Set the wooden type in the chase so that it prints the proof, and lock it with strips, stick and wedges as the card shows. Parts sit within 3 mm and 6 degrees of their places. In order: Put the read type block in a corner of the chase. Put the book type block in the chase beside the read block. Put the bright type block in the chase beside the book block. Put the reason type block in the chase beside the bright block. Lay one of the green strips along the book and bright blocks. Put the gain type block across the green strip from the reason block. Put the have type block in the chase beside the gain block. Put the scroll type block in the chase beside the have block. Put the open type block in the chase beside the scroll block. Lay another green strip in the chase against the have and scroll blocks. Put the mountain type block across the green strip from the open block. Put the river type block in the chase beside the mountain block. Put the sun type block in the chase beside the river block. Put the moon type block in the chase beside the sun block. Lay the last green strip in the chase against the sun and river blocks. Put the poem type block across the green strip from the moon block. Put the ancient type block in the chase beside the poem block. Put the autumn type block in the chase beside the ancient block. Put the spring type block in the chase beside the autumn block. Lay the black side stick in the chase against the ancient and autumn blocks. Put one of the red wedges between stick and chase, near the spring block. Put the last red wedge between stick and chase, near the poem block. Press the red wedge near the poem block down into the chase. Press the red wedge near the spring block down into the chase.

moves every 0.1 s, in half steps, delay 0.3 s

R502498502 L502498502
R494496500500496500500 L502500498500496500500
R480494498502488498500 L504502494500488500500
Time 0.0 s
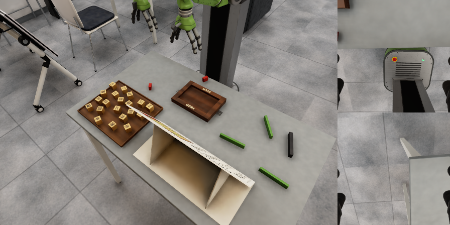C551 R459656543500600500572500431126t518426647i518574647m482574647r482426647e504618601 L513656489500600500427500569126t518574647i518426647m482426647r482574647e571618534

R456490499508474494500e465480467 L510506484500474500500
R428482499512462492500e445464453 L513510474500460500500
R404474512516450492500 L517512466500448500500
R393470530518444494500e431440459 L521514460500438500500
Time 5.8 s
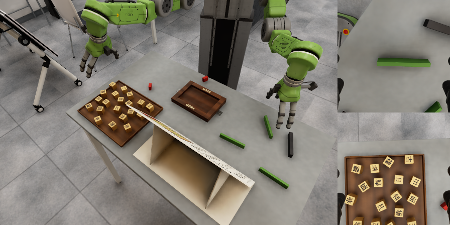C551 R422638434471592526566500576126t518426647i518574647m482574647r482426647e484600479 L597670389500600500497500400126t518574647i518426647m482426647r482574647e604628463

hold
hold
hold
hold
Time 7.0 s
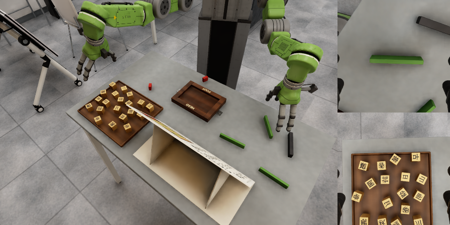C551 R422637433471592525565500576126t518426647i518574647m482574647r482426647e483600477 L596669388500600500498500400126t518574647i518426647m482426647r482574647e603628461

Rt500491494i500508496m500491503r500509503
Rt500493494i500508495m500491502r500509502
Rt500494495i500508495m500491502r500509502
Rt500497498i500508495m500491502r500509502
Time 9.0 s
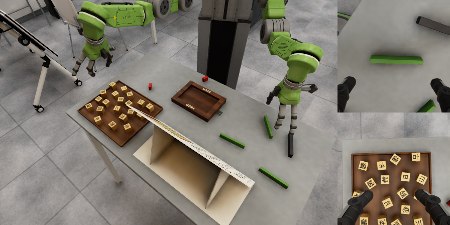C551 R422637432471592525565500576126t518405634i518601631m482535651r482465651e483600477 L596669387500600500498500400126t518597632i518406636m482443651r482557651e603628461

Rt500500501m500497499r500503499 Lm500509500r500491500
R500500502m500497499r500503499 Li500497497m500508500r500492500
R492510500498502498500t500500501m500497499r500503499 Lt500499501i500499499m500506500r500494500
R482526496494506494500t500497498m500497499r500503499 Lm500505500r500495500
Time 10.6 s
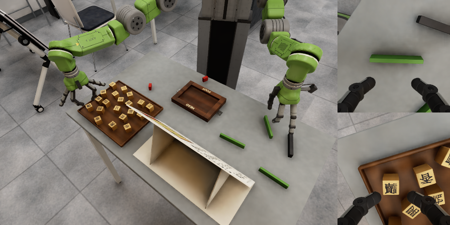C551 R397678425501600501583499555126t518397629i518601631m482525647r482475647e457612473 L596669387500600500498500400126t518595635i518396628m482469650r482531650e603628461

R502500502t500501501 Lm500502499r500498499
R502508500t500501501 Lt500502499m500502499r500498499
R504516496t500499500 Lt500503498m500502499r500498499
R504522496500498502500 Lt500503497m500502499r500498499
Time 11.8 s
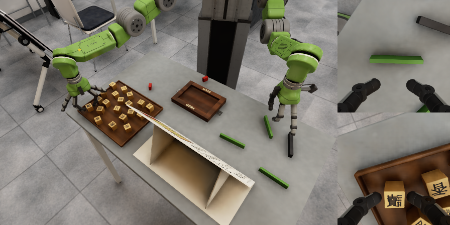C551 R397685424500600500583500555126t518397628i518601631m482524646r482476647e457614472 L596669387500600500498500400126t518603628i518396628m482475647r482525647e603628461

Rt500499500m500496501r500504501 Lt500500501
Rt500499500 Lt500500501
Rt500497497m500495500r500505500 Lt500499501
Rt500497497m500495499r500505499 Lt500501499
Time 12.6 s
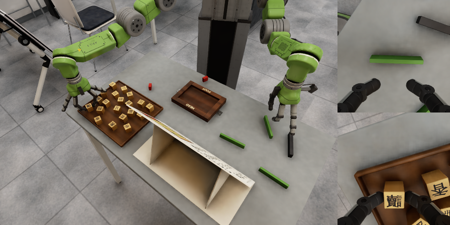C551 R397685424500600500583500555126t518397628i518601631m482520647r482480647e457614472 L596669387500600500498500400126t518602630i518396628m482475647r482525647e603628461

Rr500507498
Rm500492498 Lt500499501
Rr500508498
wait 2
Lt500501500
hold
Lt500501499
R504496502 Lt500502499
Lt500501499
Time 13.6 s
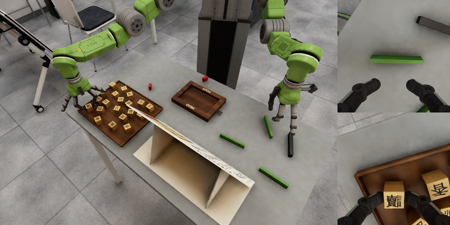C551 R397685424500600500583500555126t518397628i518601631m482519647r482481647e457614472 L596669387500600500498500400126t518603629i518396628m482475647r482525647e603628461

hold
hold
R502488502
R502476502
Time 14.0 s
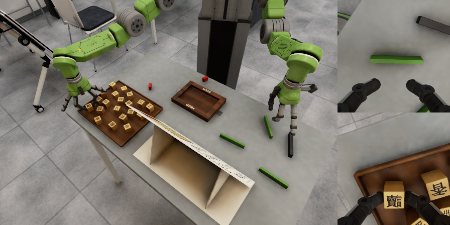C551 R397685424500600500583500555126t518397628i518601631m482519647r482481647e457614472 L596669387500600500498500400126t518604628i518396628m482475647r482525647e603628461

R502458502
R506446502500498500500
R518450502500494500500
R536466501502490500500
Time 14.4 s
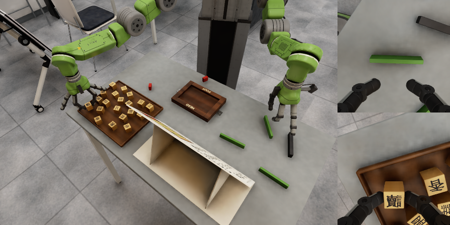C551 R397680424500600500583500555126t518397628i518601631m482519647r482481647e457613473 L596669387500600500498500400126t518604628i518396628m482475647r482525647e603628461

R564482499502480500500
R588492498500472500500
R606498498500464500500
R616500498502460498500
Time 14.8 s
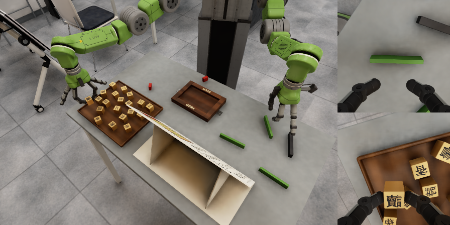C551 R402673424499600500580501560126t518397628i518601631m482519647r482481647e460613474 L596669387500600500498500400126t518604628i518396628m482475647r482525647e603628461

R622500498502458498500
R622502496502456498500
R620502496502454498500
R622502494502452498500e561502525 Le500502498
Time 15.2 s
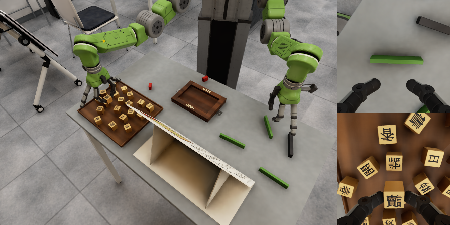C551 R424673423499600500561501579126t518397628i518601631m482519647r482481647e475621479 L596669387500600500498500400126t518604628i518396628m482475647r482525647e603628461

R622500492502452498500
R622500490502452498500
R622502488502452498500
R624502486500450498500
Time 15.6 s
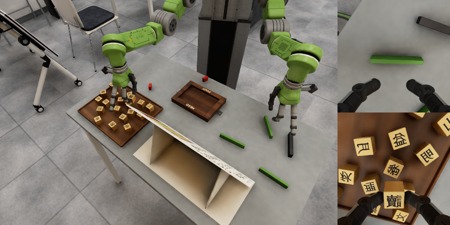C551 R453672421498600500527501596126t518397628i518601631m482519647r482481647e493624486 L596669387500600500498500400126t518604628i518396628m482475647r482525647e603628461

R624502484500448498500
R624500482500446498500
R626500479500446498500
R626500477500446498500
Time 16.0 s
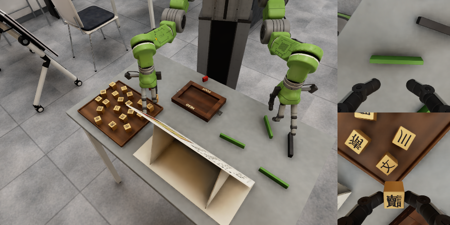C551 R479673418498600500491500600126t518397628i518601631m482519647r482481647e503625490 L597669387500600500498500400126t518604628i518396628m482475647r482525647e603629461

R624502476500444498500
R623506474500444498500
R613508474500448498500
R598510476500454498500
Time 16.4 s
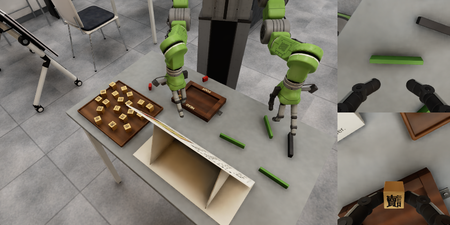C551 R506673413498600500452499588126t518397628i518601630m482519647r482481647e509625489 L597669387500600500498500400126t518604628i518396628m482475647r482525647e603629461

R570508483500468498500
R542504489498480498500
R518502496498490498500
hold
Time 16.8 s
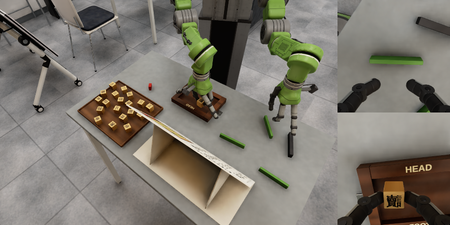C551 R526675408498600500426499568126t518397628i518601630m482519647r482481647e515624483 L597669387500600500498500400126t518604628i518396628m482475647r482525647e603629461

hold
hold
hold
hold
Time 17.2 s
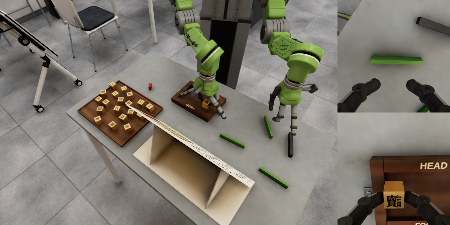C551 R528675407499600500423500564126t518397628i518601630m482519647r482481647e516624482 L597669387500600500498500400126t518604628i518396628m482475647r482525647e603629461

R498500502
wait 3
R498500500498498502500
R498502498496498502500
R500518500
R500532500
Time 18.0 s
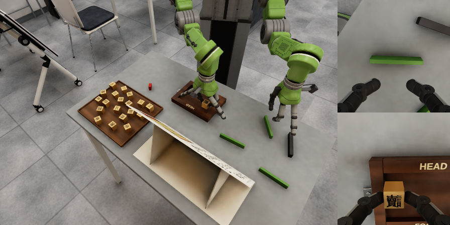C551 R528675407499600499423500564126t518397628i518602630m482519647r482481647e516624482 L597669387500600500498500400126t518604628i518396628m482475647r482525647e603629461

R500534502
R498526502
R500516502
R500506502
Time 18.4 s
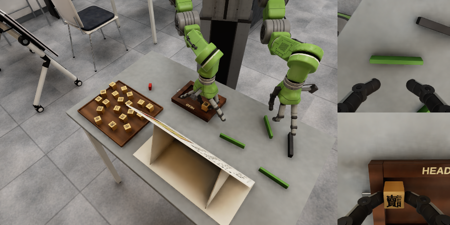C551 R528680406498600498423500564126t518397628i518602630m482519647r482481647e516627483 L597669387500600500498500400126t518604628i518396628m482475647r482525647e603629461

R498506504m500495498r500504499
hold
hold
Rm500495499
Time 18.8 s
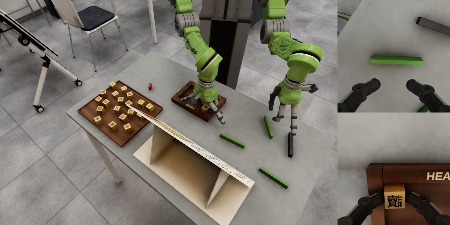C551 R528683406498600498423500564126t518397628i518602630m482519648r482482647e516627483 L597669387500600500498500400126t518604628i518396628m482475647r482525647e603629461

Rt500505504i500503497m500504500r500495500
Rt500500501r500496500
Rm500504499
Rt500499499r500494501
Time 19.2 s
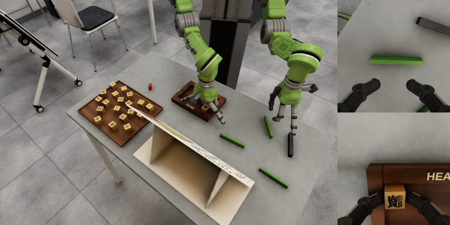C551 R528683406499600498423501564126t518397629i518602630m482521647r482482646e515628483 L597669387500600500498500400126t518604628i518396628m482475647r482525647e603629461

Rt500499499m500501500r500492502
Rt500499499m500499501
R500502502t500499500r500492502
hold
Rt500500499
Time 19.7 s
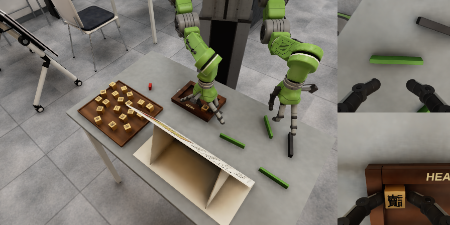C551 R528683406499600498423500564126t518397628i518602630m482524648r482480645e515628483 L597669387500600500498500400126t518604628i518396628m482475647r482525647e603629461

hold
Rt500500499
Rt500502502
Rt500503503
R500498502t500502502
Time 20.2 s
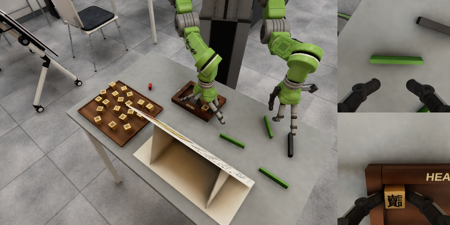C551 R528683406499600498423500564126t518397628i518602630m482523648r482479645e515628483 L597669387500600500498500400126t518604628i518396628m482475647r482525647e603629461

R500490502r500494502
R498478502t500501501
R494462504r500500501
R478460510500502500500m500501499r500502500
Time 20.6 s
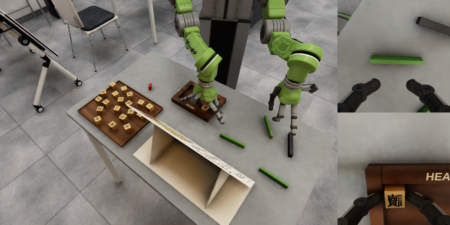C551 R528683406499600498423500564126t518399630i518602629m482523648r482474646e515627483 L597669387500600500498500400126t518604628i518396628m482475647r482525647e603629461

R456470515500506500500
R430482521500512500500
R407492528502516500500t500499500
R391498532502516500500m500501500
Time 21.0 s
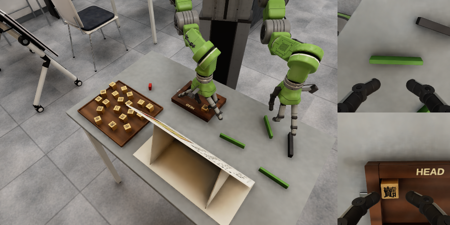C551 R525676407498600498424500565126t518400631i518602629m482523647r482474647e515625484 L597669387500600500498500400126t518604628i518396628m482475647r482525647e603629461

R385500534502516500500t500498499
R383500536502518502500t500497497
R383500536502518502500t500497497
R385500534500518500500
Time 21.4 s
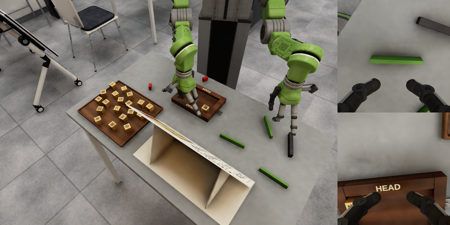C551 R501675414499600498432501574126t518399631i518603629m482524647r482475647e508625491 L597669387500600500498500400126t518604628i518396628m482475647r482525647e603629461

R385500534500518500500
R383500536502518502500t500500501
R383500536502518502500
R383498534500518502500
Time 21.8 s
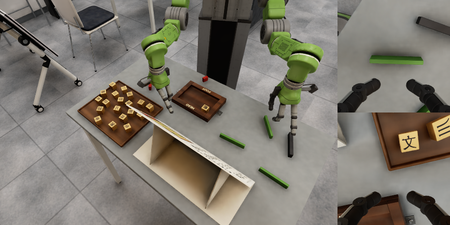C551 R476675421500600498443501582126t518396628i518603629m482524647r482475647e502625494 L597669387500600500498500400126t518604628i518396628m482475647r482525647e603629461

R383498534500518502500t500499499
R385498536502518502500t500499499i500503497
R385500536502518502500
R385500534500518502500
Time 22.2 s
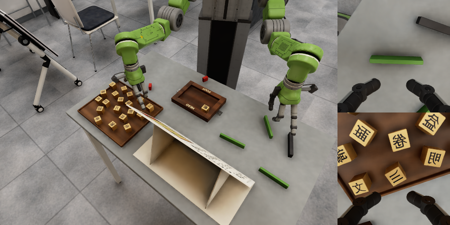C551 R454675428500600499453501588126t518397629i518603629m482524647r482475647e497624493 L596669387500600500498500400126t518604628i518396628m482475647r482525647e603629461

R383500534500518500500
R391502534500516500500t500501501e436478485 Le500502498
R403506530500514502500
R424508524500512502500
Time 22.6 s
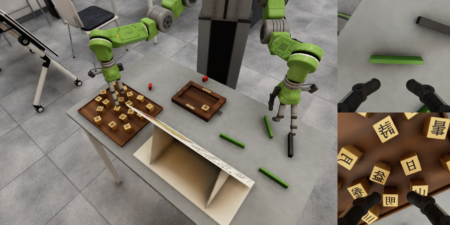C551 R426675436501600500467500595126t518396628i518604628m482524647r482475647e482621488 L596669387500600500498500400126t518604628i518396628m482475647r482525647e603629461

R450504515500508502500i500503498
R474500509
Ri500502498
Rt500500499i500499501
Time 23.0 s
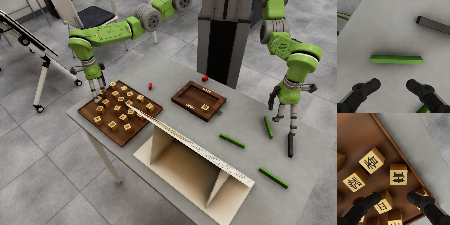C551 R409677441501600500476500597126t518397629i518604628m482524647r482475647e471617486 L596669387500600500498500400126t518604628i518396628m482475647r482525647e603629461

hold
Rt500500499
Rt500502501
Rt500502502
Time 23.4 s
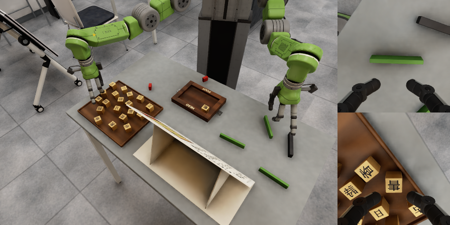C551 R408677441500600500476500597126t518397628i518605627m482524647r482475647e471617486 L596669387500600500498500400126t518604628i518396628m482475647r482525647e603629461

R504498500t500502502
Rt500502502
hold
hold
R502510502500502500500t500501501
